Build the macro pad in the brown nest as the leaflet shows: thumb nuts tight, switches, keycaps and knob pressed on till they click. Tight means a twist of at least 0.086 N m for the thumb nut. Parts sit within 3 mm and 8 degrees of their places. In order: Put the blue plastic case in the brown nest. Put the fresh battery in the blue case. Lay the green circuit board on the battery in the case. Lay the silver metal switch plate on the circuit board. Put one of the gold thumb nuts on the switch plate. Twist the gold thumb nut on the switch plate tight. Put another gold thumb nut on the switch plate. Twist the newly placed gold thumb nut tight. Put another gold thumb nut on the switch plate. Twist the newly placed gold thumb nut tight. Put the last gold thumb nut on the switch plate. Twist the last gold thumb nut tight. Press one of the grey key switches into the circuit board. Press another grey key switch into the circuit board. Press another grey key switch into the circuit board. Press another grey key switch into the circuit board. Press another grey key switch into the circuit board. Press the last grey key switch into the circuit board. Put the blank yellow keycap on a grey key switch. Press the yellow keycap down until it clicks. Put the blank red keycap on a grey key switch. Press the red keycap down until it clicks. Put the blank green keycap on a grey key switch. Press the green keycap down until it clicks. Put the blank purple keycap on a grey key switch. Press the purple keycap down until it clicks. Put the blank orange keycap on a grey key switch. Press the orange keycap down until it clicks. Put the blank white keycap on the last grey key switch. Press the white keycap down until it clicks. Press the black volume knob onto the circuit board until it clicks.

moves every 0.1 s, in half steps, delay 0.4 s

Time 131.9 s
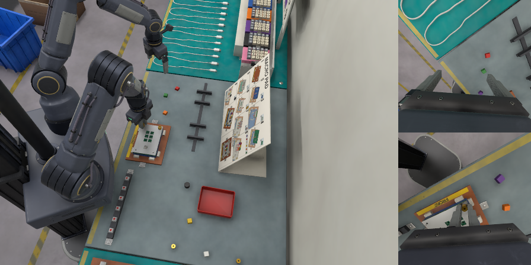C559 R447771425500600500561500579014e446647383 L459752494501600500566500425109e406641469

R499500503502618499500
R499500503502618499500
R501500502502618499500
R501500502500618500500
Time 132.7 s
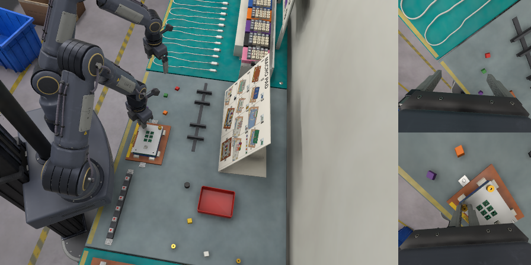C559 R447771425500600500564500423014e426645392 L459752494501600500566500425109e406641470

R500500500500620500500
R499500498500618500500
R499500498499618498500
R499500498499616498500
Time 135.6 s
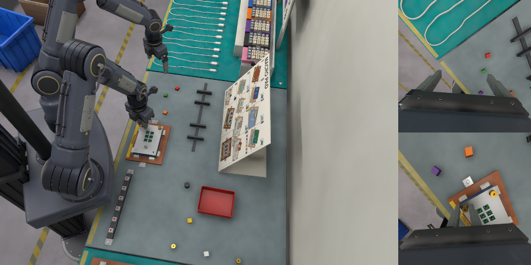C559 R447772425499600500588501452021e428645391 L459752494501600500566500425109e406641470

R499498498500384500500
R501500497500384500500
R501500497500382500500
R498498496500380500500e542514481
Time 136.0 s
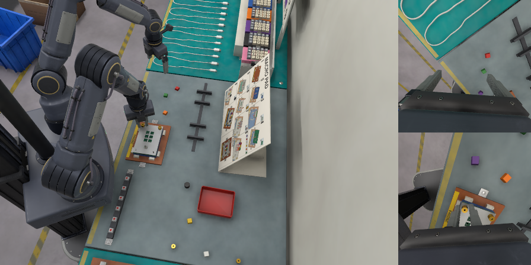C559 R447772425500600500592500540021e438645387 L459752494501600500566500425109e406640470

R499498498500382500500
R499500498500382500500
R499500498500382500500
R499498498501382502500
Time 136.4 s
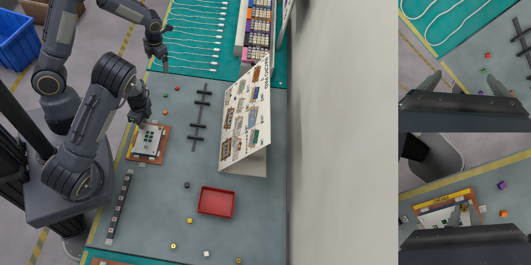C559 R447772425500600500526500596021e449648382 L459752494501600500566500425109e406640470

R499498498501380502500
R498500496502382499500
R496500497502390499479
R497500499500432500500
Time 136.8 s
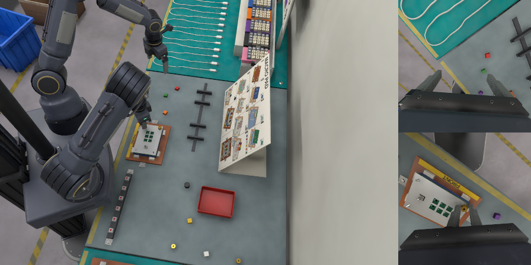C559 R447772425500600499441501581021e458652378 L459752494501600500566500425109e406640470

hold
R499498498
R499498498500500500500
hold
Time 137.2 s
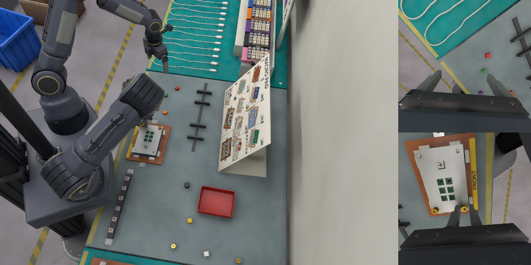C559 R447772425500600500401500512021e466657373 L459752494501600500566500425109e406640470

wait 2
R499498498500550500500e481484507
R499498498500600500500
R499498498500620500500
R499498498500620500500
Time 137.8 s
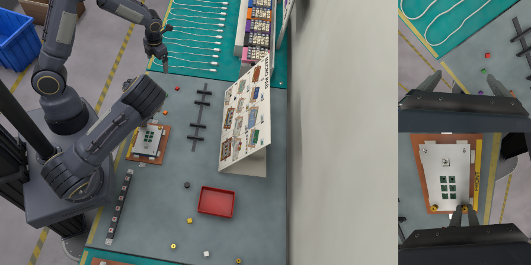C559 R447772425500600500400500507014e467658373 L459752494501600500566500425109e406640470

R499498498499620498500
R496498497499616498500
R497498499500618500500
R497498499500618500500
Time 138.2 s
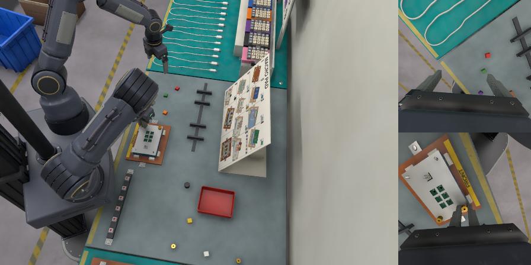C559 R447772425500600500421500561014e462654376 L459752494501600500566500425109e406641469

R497498499500618500500e452482525
R497498499500620500500
R497498499500618500500
R498498501500620500500
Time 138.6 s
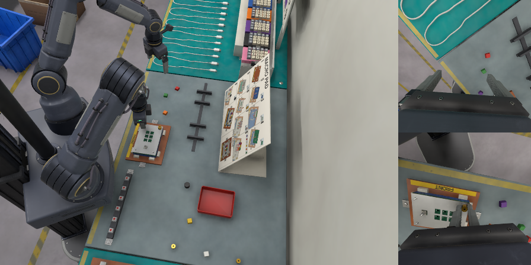C559 R447772425500600500499500600014e453650380 L459752494501600500566500425109e406641469

R498498501500616500500
R498498501500618500500
R498498501500620500500
R498498501500618500500
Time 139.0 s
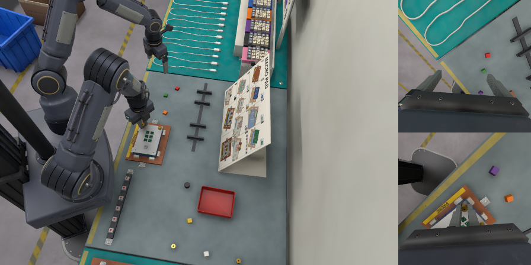C559 R447772425500600500578500562014e443646385 L459752494501600500566500425109e406640470

R500498500500618500500
R500498500499620498500
R500498500499620498500
R500500500500618500500e447510525
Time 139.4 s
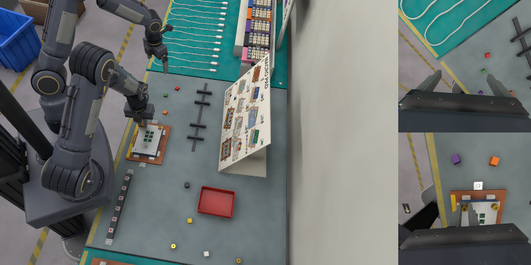C559 R447772425499600500598501479014e434645389 L459752494501600500566500425109e406640470

R500500500500616500500
R500498500499620498500
R500498500499616498500
R499500498501618497500
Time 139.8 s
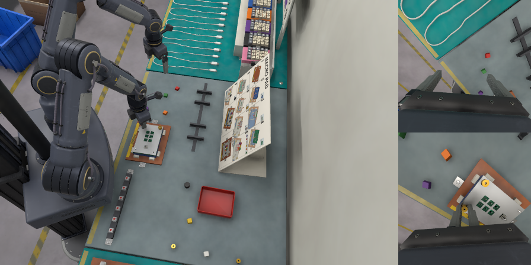C559 R447772425499600499543500410014e423645394 L459752494501600500566500425109e406640470

R499500498502618499500
R499500498500618500500
R499498498500618500500
R498498496500610500510
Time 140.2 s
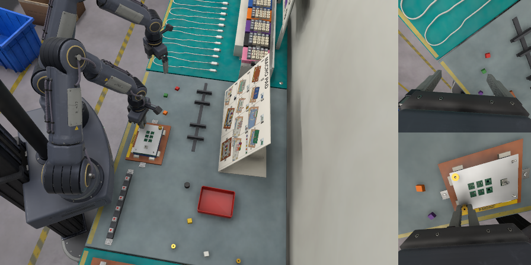C559 R447772425499600499458499409014e412648399 L459752494501600500566500425109e406641470

R498498496500566500507
R499500498499522498500
hold
hold
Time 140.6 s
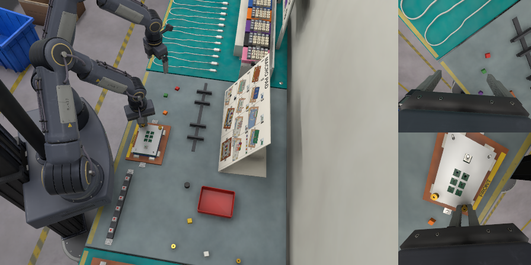C559 R447772426500600500403500478014e401653403 L459752494501600500566500425109e406641470

hold
hold
hold
R498498496500450500500e517490494
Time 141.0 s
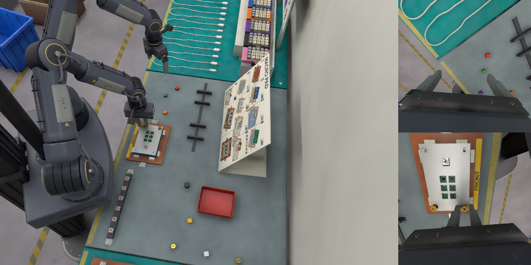C559 R447772426500600500400500507021e398656404 L459752494501600500566500425109e406641469

R498498496500402500500
R499498498501384502500
R501498497501380502500
R501498497500380500500
R499500498500384500500
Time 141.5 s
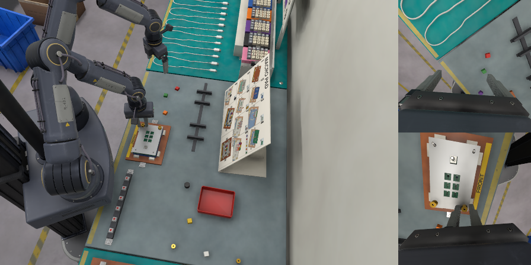C559 R447772425500600500400500492021e399655404 L459752494501600500566500425109e406641469

R497498499500382500500e545486483
R499498498501380502500
R499498498501380502500
R499498498502384499500
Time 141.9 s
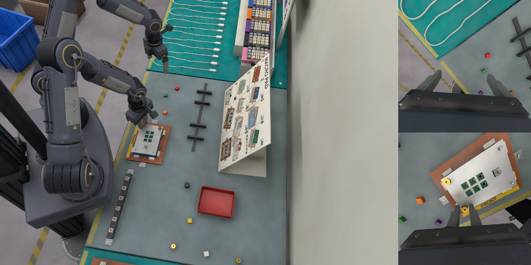C559 R447772425500600499452499412021e410649399 L459752494501600500566500425109e406641469

R499500498502384499500
R498500496500382500500
R499498498500382500500
R499498498500382500500
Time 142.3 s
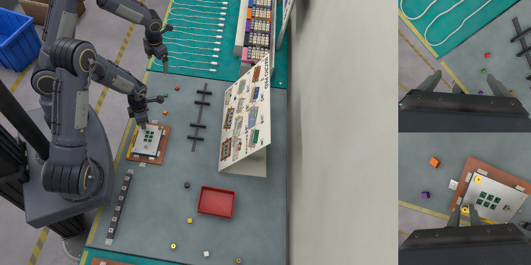C559 R447772426499600500539500408021e421646395 L459752494501600500566500425109e406640470

R498498496500384500500e538504483
R498498496500382500500
R499498498500382500500
R501500497500380500500
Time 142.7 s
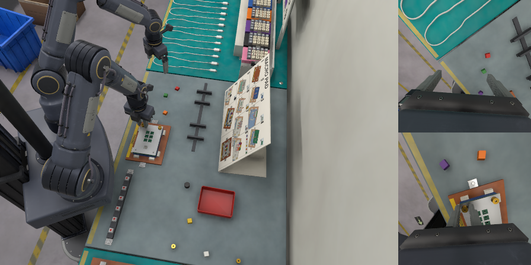C559 R447772426500600500596500474021e432645390 L459752494501600500566500425109e406640470

R499500498500382500500
R499500498500384500500
R499498498500382500500
R498498496501384502500
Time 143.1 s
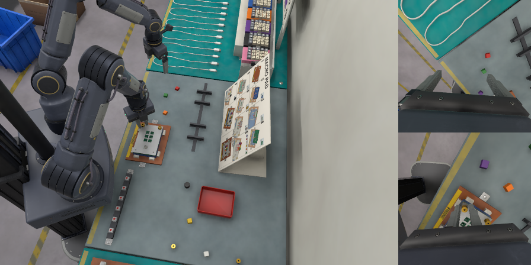C559 R447772425500600500581500559021e441646386 L459752494501600500566500425109e406640470

R498500496501382502500e542518481
R499500498500380500500
R499498498502380499500
R499498498502382499500
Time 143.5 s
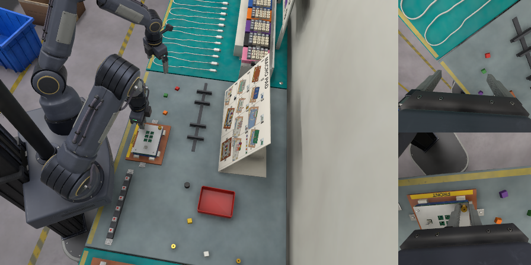C559 R447772426500600499505501600021e451649381 L459752494501600500566500425109e406640470

R499500498500382500500
R499500498500390500479
R499500498501432502500
R498500496500478500500
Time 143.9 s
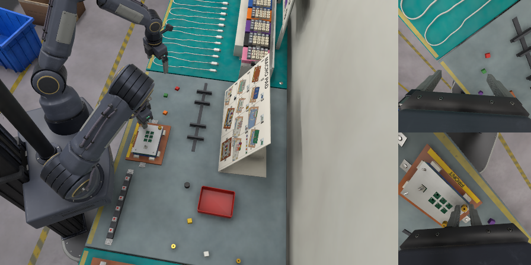C559 R447772425500600500425500566021e460653377 L459752494501600500566500425109e406640470

hold
R497498499500500500500
hold
hold
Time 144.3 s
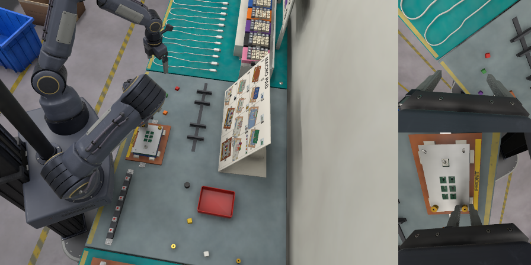C559 R447772425500600500400500508021e467658373 L459752494501600500566500425109e406640470

hold
R499498498500548500500
R499498498500598500500
R499498498500616500500
R499498498500614500500
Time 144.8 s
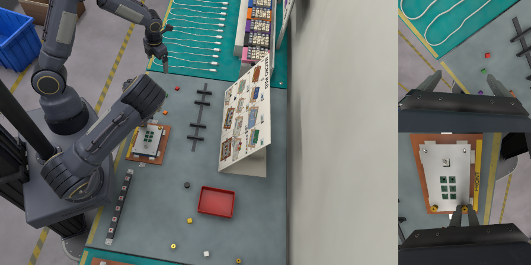C559 R447772425500600500400500507014e467658373 L459752494501600500566500425109e406640470

R499498498500616500500e456474520
R499498498499614498500
R499498498499616498500
R499498498499614498500
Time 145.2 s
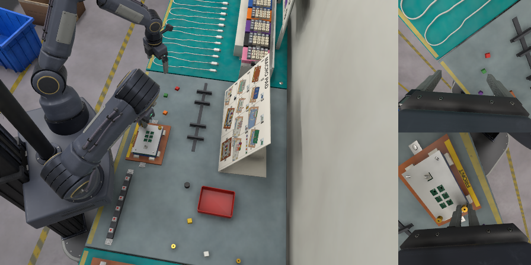C559 R447772425500600500420500560014e463655376 L459752494501600500566500425109e406640470

R497498499500616500500
R497498499500614500500
R497498499500616500500
R497498499500616500500
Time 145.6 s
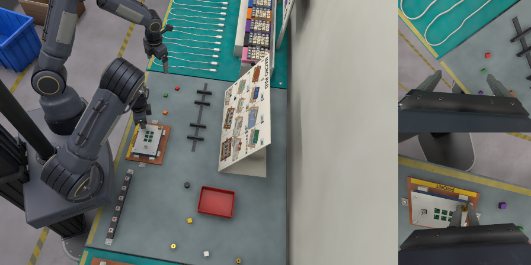C559 R447772425500600500495500600014e453650380 L459752494501600500566500425109e406640470

R498498501500614500500
R500498500500616500500
R500498500500616500500
R500498500500614500500e450498526
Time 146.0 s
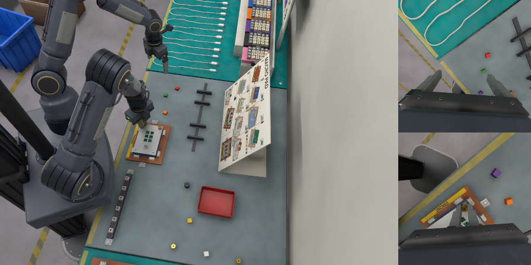C559 R447772425500600500574500567014e444646384 L459752494501600500566500425109e406640469

R500498500499614498500
R498500501499616498500
R498500501500614500500
R500498500500616500500
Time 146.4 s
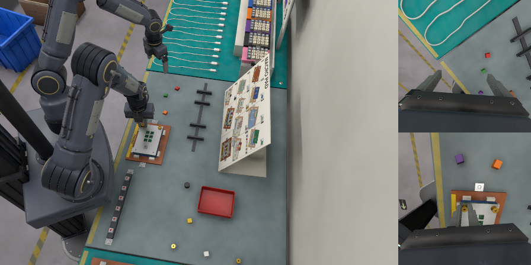C559 R447772425499600500599501487014e435645388 L459752494501600500566500425109e406640469

R500498500500616500500
R499500498501616497500
R499500498501614497500
R499500498500614500500
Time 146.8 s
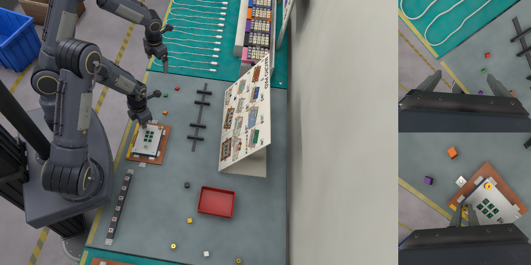C559 R447772425500600499554500416014e424645394 L459752494501600500566500425109e406640470

R499500498500614500500
R497498499500616500500
R497498499500618500500
R499500498500614500500
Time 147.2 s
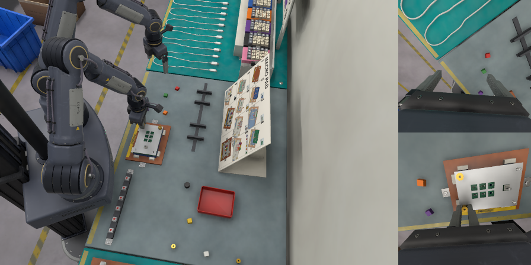C559 R447772425500600500470500405014e414648398 L459752494501600500566500425109e406640470

R499500498499616498500e446534521
R499500498499616498500
R499498498500616500500
R499498498500606500510
